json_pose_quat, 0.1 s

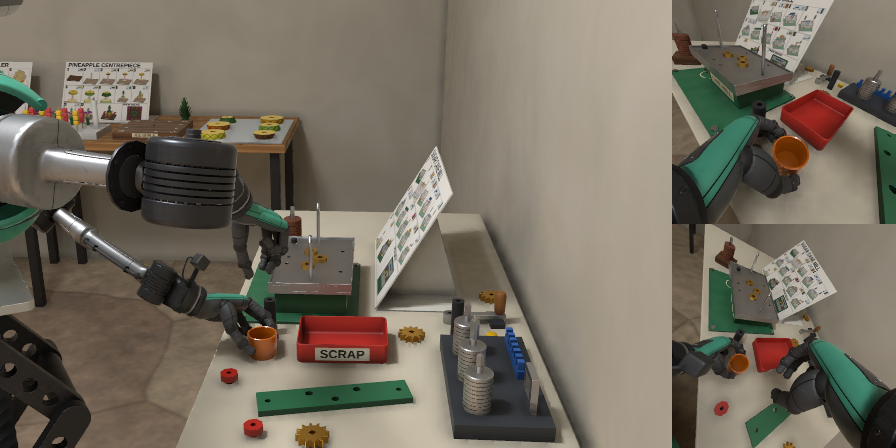R 424 -121 214, 0 1 -100, 96 29 0, 22, tips 15 28 125, 23 65 125, 6 65 125, -10 40 66, -21 39 59. L 462 -37 26, 34 -63 -70, -88 -47 0, 47, tips 15 -14 124, 24 -77 125, 6 -77 125, -10 -40 60, -21 -40 55. Base. Camera -63 -1184 692, 49 81 -33, 86 -52 0
{"right": {"position": [0.424, -0.121, 0.214], "rotation": [0.002, -0.596, -0.803, -0.004], "gripper": 0.022, "thumb": [0.015, 0.028, 0.125], "index": [0.023, 0.065, 0.125], "middle": [0.006, 0.065, 0.125], "ring": [-0.010, 0.040, 0.066], "little": [-0.021, 0.039, 0.059]}, "left": {"position": [0.462, -0.037, 0.026], "rotation": [0.200, 0.791, -0.473, 0.333], "gripper": 0.047, "thumb": [0.015, -0.014, 0.124], "index": [0.024, -0.077, 0.125], "middle": [0.006, -0.077, 0.125], "ring": [-0.010, -0.040, 0.060], "little": [-0.021, -0.040, 0.055]}, "base": [0.000, 0.000, 0.000]}

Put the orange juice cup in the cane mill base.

{"right": {"thumb": [0.016, 0.027, 0.124], "middle": [0.006, 0.064, 0.125]}, "left": {"position": [0.462, -0.037, 0.040], "gripper": 0.033, "thumb": [0.016, -0.032, 0.121], "index": [0.023, -0.068, 0.124], "middle": [0.006, -0.068, 0.123], "ring": [-0.010, -0.040, 0.059], "little": [-0.021, -0.040, 0.053]}}
